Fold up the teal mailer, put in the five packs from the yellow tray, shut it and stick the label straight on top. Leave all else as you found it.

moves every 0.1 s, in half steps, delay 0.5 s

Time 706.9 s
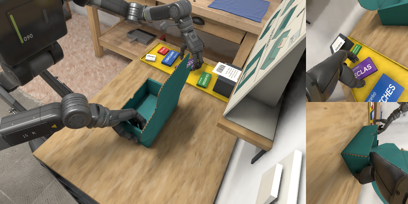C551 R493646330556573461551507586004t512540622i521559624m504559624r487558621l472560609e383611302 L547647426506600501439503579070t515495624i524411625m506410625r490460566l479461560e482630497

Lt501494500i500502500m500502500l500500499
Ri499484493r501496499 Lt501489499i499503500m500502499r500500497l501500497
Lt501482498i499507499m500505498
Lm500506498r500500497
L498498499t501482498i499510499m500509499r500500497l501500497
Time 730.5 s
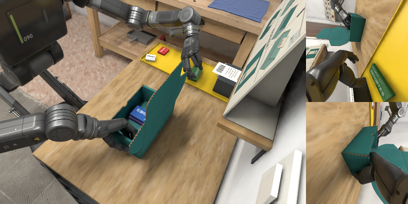C551 R487646321556573461551507586004t512540622i520559625m504559624r488558622l472560609e375610299 L551637404552575459547514587062t515492624i524415625m506415625r490460566l479461560e484630489

L498494517499444531500t500502500i500499500m500499500r500500501l500500501
L498494517500442532500
L499496518500442532500
L499494518498442533500
L499494518498444533500
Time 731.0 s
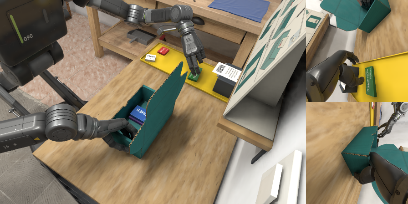C551 R487646321556573461551507586004t512540622i520559625m504559624r488558622l472560609e375610299 L550637409543589483495522598053t515487625i524419625m506418625r490460565l478461559e483630493

L501494519499444531500
L499496518500448530500
L498498512500466521500
L499496506501486507500
hold
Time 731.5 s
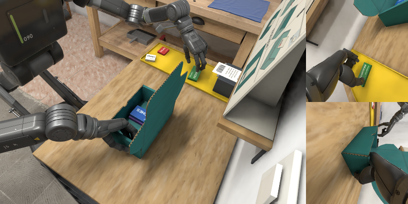C551 R487646321556573461551507586004t512540622i520559625m504559624r488558622l472560609e375610299 L550637415520598498444513582055t515488624i524418625m506417625r490460566l479461560e485629490

L497498501500500500500
L497498501
L502506496500492500500
L510520494500478500500
L515532490500466500500
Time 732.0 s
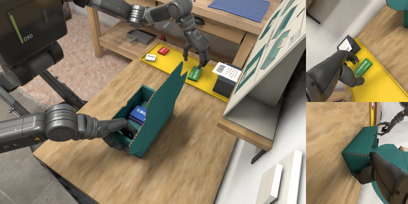C551 R487646321556573461551507586004t512540622i520559625m504559624r488558622l472560609e375610299 L549637417506600502424503565055t515488624i524418625m506417625r490460566l479461560e486627486

L517534489500460500500
L515536490501468498500
L513538493501484498500
L507532495
hold
L500502500t500494500i500506500m500506500
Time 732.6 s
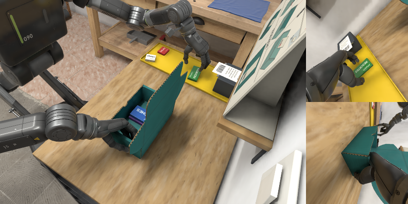C551 R487646321556573461551507586004t512540622i520559625m504559624r488558622l472560609e375610299 L552642416505600503414503551055t515488624i524418625m506417625r490460566l479461560e486630482

L499504502t500488500i500511500m500511500
Li500512500m500512500
Lt500489500i500505500m500505500
Lt501500500i500505500m500505500
Lt501494499i500503499m500502499r500500499l500500499
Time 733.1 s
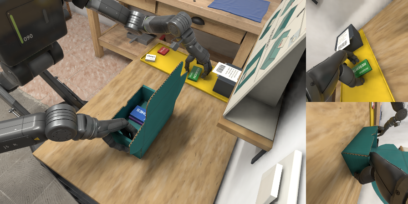C551 R487646321556573461551507586004t512540622i520559625m504559624r488558622l472560609e375610299 L554648414505600503409503541056t515489624i524418625m506418625r490460566l479461560e485632480

Lt501487498i499506499m500506498r500500497l500500497
Lt502481496i499507498m500507497l501500497
L496498503m500506498r500500497
L494486503t502481496i499508498m500508498r500500497l501499498
L490464506i499509498l501499498
L484438512r500500497l500500498
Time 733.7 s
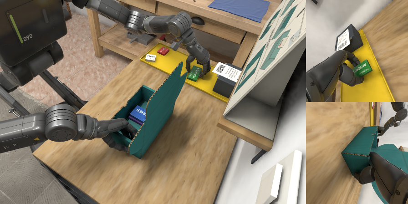C551 R487646321556574461551507586004t512540622i520559625m504559624r488558622l472560609e375610299 L554648414505600504409503541039t514483625i524430625m506429625r490460565l478461559e485631480

L484440512r500500497l500500498
L490466506
L497490501r500499497l500499498
hold
hold
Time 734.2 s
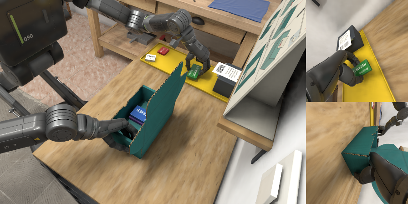C551 R487646321556574461551507586004t512540622i520559625m504559624r488558622l472560609e375610299 L553642415505600503409503541036t515481624i524429625m507429625r490460561l479460555e486630480

L467484473500526500500r499499499l500499499
L438470443500554500500
L420460426500568500500
L422462427500568500500m499509497r500498499
L422464427500570500500
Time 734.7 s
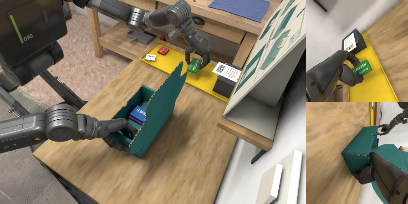C551 R487646321556574461551507586004t512540622i520559625m504559624r488558622l472560609e375610299 L552638416505600503409503541036t515481624i524429625m507429625r490459557l479459552e487628480

L422464427499570502500
L422464427499570502500
L424464426499570502500
L427472421500570500500
L431482414500570500500
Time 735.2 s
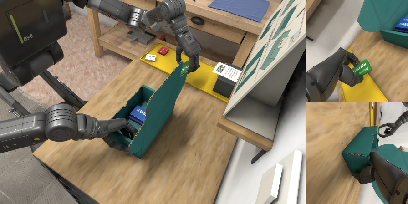C551 R487646321556573461551507586004t512540622i520559625m504559624r488558622l472560609e375610299 L534631399507600501443503582036t515481624i524429625m506429625r490457556l478458552e488627476

L438494409499568502500
L445502406499568502500
L446506404497570501500e490458410
L449508406498564499500e488448414
L458520420498540499500e484466430
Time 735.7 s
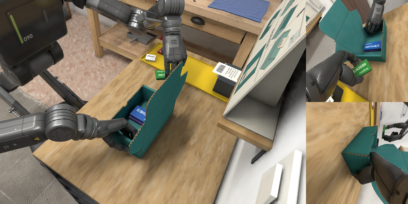C551 R487646321556573461551507586004t512540622i520559625m504559624r488558622l472560609e375610299 L516624379506600497501503600036t515481624i524429625m506429625r490457556l478458551e490621461

L464536437t500482496l500500499
L478558465
L492570486
L500564500
L504544502
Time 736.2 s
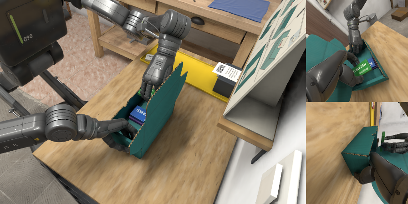C551 R487646320556573461551507586004t512540622i520559625m504559624r488558622l472560609e375610299 L502626355503600495552503585036t515481624i524429625m506429625r490457556l478458551e487611439

L504520502
Lt501487498i500507499m500507498
Lt500495500i500502500m500502500
Lt500501500i500499500m500499500
Lt500501500i500498500
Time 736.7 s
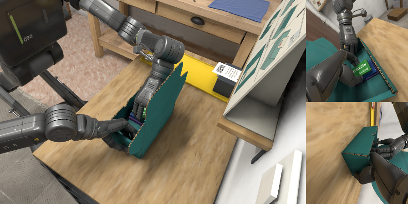C551 R487646320556574461551507586004t512540622i520559625m504559624r488558622l472560609e375610299 L500641350502600495553503585036t514481624i524430625m506429625r490457556l478458551e483618437

Lt500501500i500498500m500498500
Lt500502500i500498500m500498500
Lt500505500i500493500m500492500r500501501l500501501
Lt501507500i500491500m500491500r500501502
L498498504t501504500r500502506l500501504
Lr500501504l501501504
Lr500501507l501501506
hold
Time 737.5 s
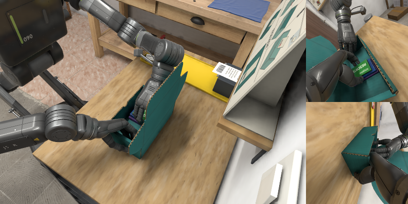C551 R487646320556574461551507586004t512540622i520559625m504559624r488558622l472560609e375610299 L500642350503600494552503585043t514484624i524427625m506426625r490457556l478458551e483619437

L499494502r500501504l501501504
L498476504l500500502
L497456505r500500501
L496440507
L499436513
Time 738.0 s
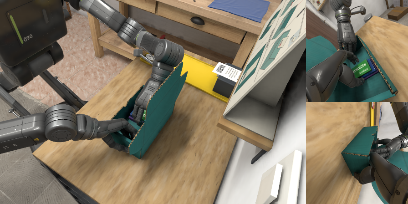C551 R487646320556573461551507586004t512540622i520559625m504559624r488558622l472560609e375610299 L500642350503600494552503585056t515489624i524418625m506418625r490459563l478461556e483619437

L505440528l501500500
L517452548500496500500t500499500m500501500
L535468581500476500500
L551482610500454500500
L553492632499440502500
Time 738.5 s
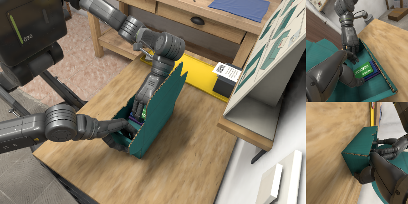C551 R487646320556573461551507586004t512540622i520559625m504559624r488558622l472560609e375610299 L500633350503600494552503585056t515489624i524418625m506418625r490460566l478461559e485614437

L543500633499438502500
L529510637502438501500
L516518637502438501500
L510522640502438501500
L508522639500438500500
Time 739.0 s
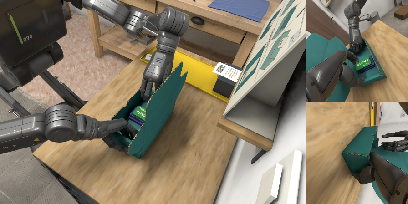C551 R487646320556574462551507586004t512540622i520559625m504559624r488558622l472560609e375610299 L508625369504600495533503594055t515488624i524418625m506419625r490460566l479461559e490618456

L510522640502438501500
L510522640502438501500
L510524638502438501500
L510524638502438501500
L510522636502440501500
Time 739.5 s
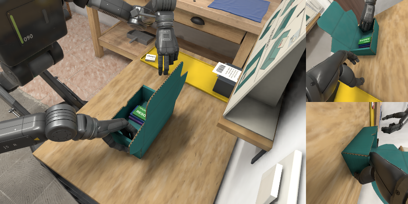C551 R487646321556573462551507586004t512540622i520559625m504559624r488558622l472560609e375610299 L514628400506600497484504599055t515488624i524418625m506419625r490460566l479461559e488626483

L510520627500442500500
L506512584500462500500
L501504535502484501500
hold
hold
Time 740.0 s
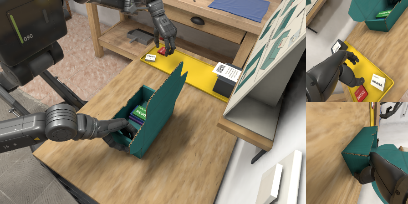C551 R487646321556573461551507586004t512540622i520559625m504559624r488558622l472560609e375610299 L518634439506600501431504572055t515488624i524418625m506419625r490460566l479461559e470623523

hold
L502528496
L507554492
L504562493
L502546496
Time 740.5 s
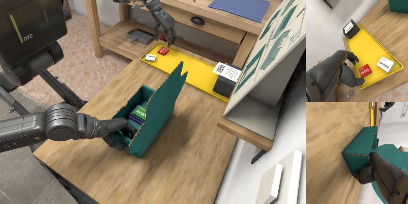C551 R487646321556574461551507586004t512540622i520559625m504559624r488558622l472560609e375610299 L519637453506600502417503555055t515488624i524418625m506419625r490460566l479461559e464620531

L498524499
L497508501t500497500i500503500m500503500
Lt500491500i500508500m500509500
L497504501t501488500i500512500m500512500
Li500512500m500511500
